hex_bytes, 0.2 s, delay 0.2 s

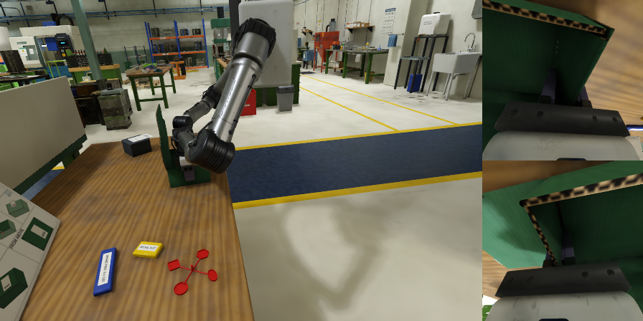R -293 512 1161, 0 100 0, 22 0 -97, 3. L -241 495 928, 0 100 0, 23 0 -97, 22. Base. Camera 1332, -2 43 90, 100 6 0

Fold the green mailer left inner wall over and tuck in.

8097F3800800800800FFF80E81D80E800800800D7C800800800
